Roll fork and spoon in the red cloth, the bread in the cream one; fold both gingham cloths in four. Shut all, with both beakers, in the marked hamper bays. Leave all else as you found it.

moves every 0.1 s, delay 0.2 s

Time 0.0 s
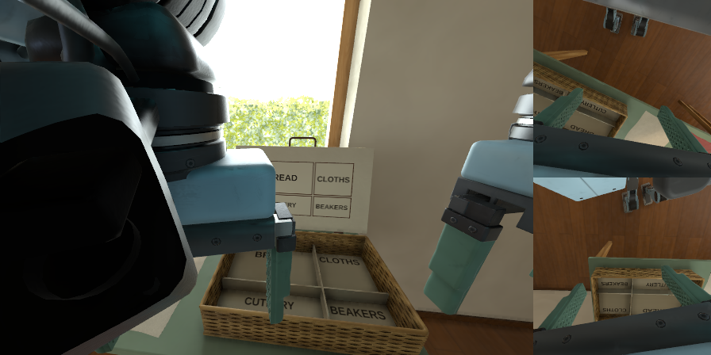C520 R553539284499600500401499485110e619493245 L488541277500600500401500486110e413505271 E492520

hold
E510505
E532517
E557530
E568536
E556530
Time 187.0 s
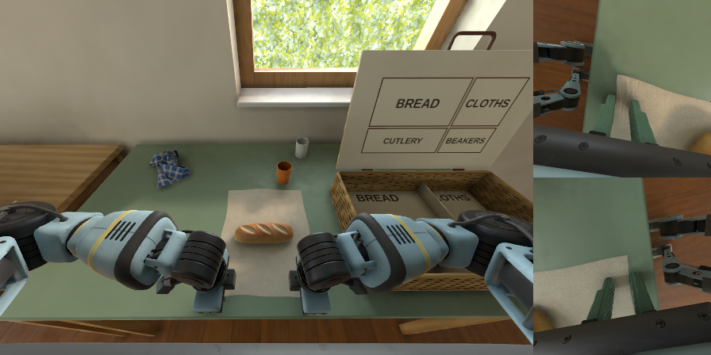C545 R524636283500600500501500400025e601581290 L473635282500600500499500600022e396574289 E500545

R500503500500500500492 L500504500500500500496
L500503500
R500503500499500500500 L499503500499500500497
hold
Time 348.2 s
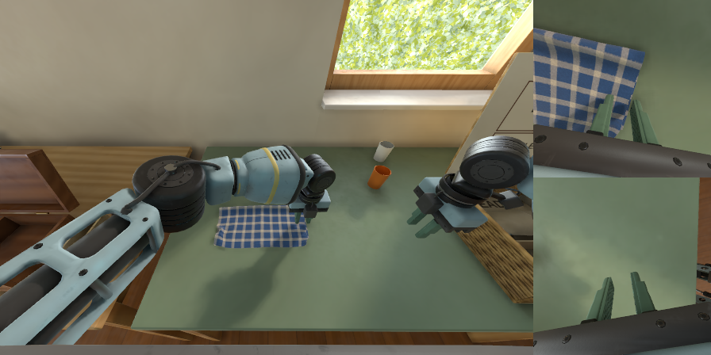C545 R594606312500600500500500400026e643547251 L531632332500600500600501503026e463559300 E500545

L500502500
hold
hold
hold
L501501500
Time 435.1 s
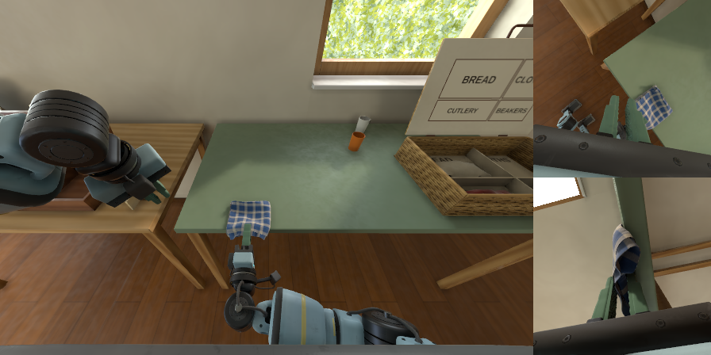C545 R485632328499500600500600500012e562624258 L441584319500596530573480565011e373553273 E500545

R500504500500500500494
hold
hold
hold
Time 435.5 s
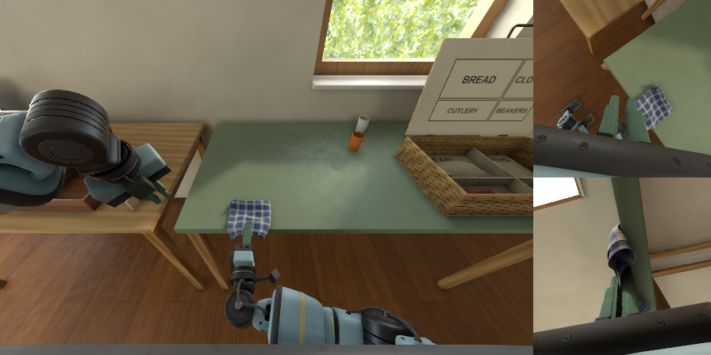C545 R485633329499500600500600500004e561623258 L441584319500596529573480565011e373553273 E500545

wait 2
R501501496500501500500
R501502491e500501498
R500502490
R500503492500500500518
hold
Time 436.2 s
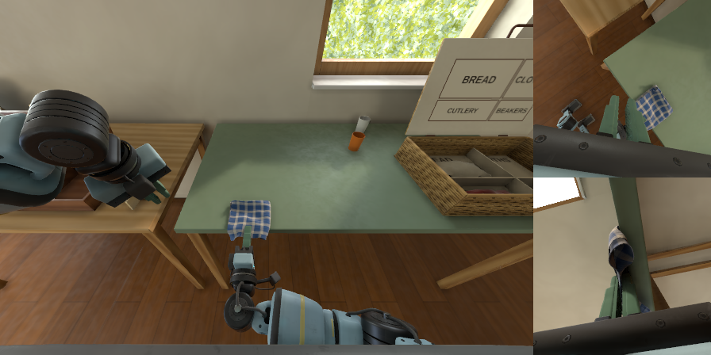C545 R485633327500500600500600500004e561624258 L441584319500596529573480565011e373553273 E500545

hold
hold
R500500500500500500504
R500501499
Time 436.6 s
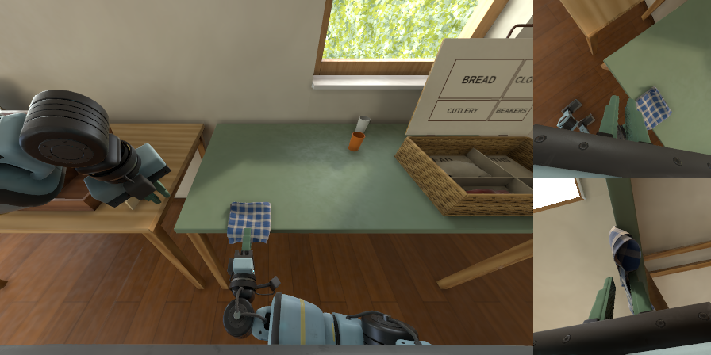C545 R485634325500500600500600500022e561624257 L441584319500596529573480565011e373553273 E500545

R500503498500500500508
R500506493
R500508487500500500506
R500508481
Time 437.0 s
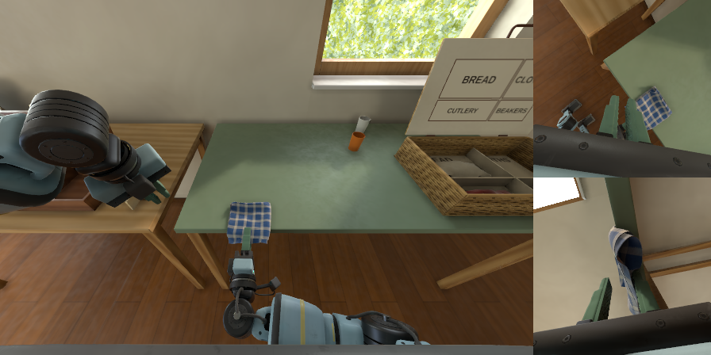C545 R485634324500500600500600500034e561624257 L441584319500596529573480565011e373553273 E500545

R500506479
R500503478
R500501479
R500500487
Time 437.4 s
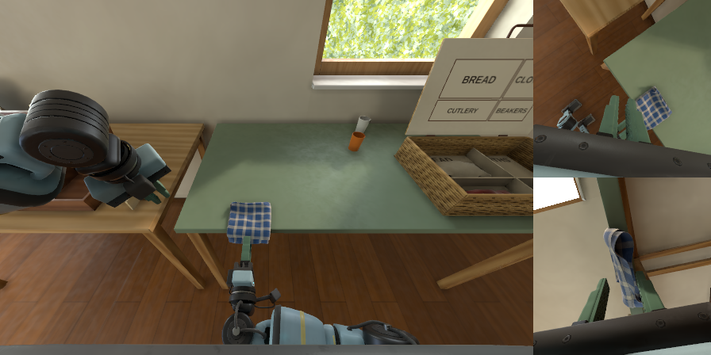C545 R485637318500500600500600500040e562626252 L441584319500596529573480565011e373553273 E500545

R500500496
hold
hold
hold
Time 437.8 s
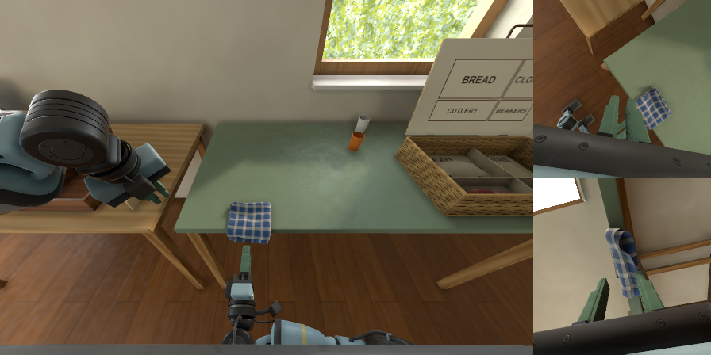C545 R485638312500500600500600500040e562627249 L441584319500596529573480565011e373553273 E500545

hold
hold
hold
hold
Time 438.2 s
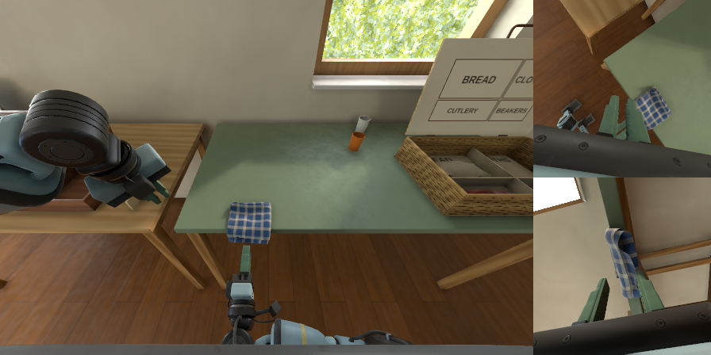C545 R485638312500500600500600500040e562627249 L441584319500596529573480565011e373553273 E500545

hold
R503495499496500500500e505499503
R506490499491500500500
R509486498487500500500
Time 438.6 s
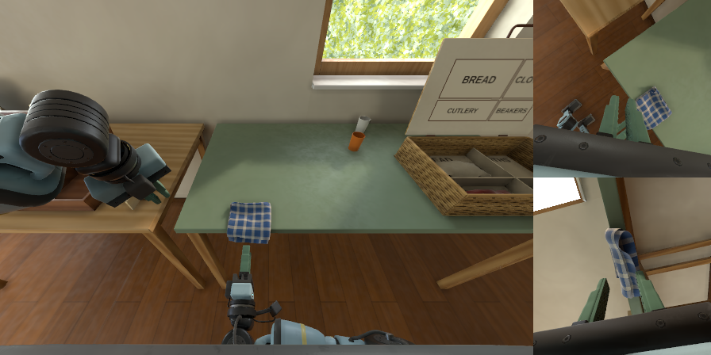C545 R485638312500500600500600500040e562627249 L441584319500596529573480565011e373553273 E500545

R511484498484500500500
R511483499484499498500
R510485501485497495500
R509488504486495493500
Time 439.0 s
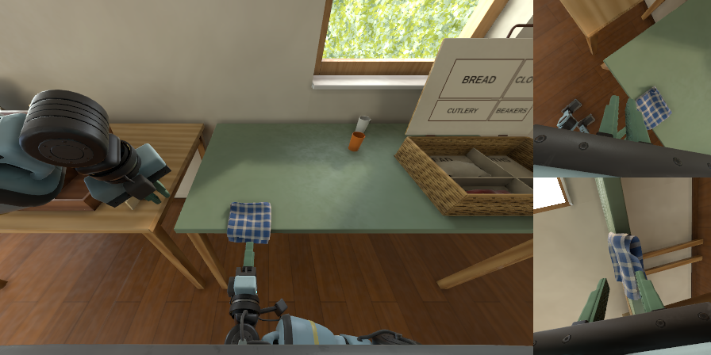C545 R489632311500518598500598482040e566627249 L441584319500596529573480565011e373553273 E500545

R507490506487494491500
R507491507488493489500
R507491507489493489500e502493518
R507491507488494489500e500492519
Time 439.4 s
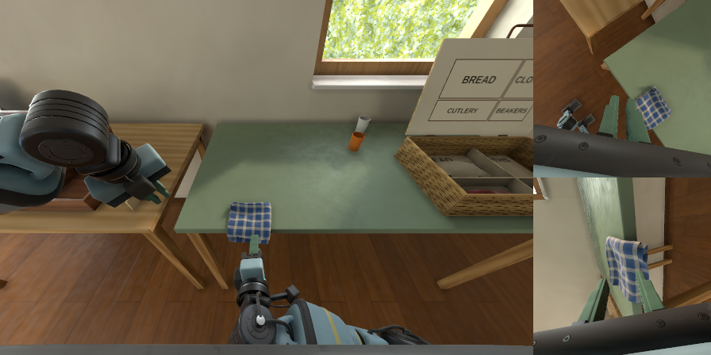C545 R493627312496539592512592462040e569626252 L441584319500596529573480565011e373553273 E500545

R507491506488494489500
R506491506488493490500
R507491506488493490500
R508491506488493489500
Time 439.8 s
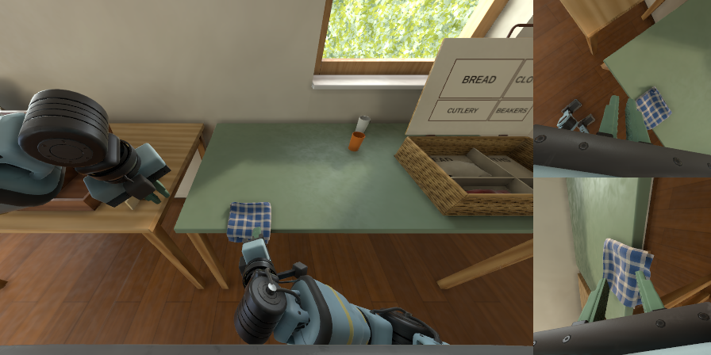C545 R495623315495553585528582450040e569623259 L441584319500596530573480565011e373553273 E500545

R508491506488493489500
R507490506488493490500
R507491506488493490500
R505495507490491491500
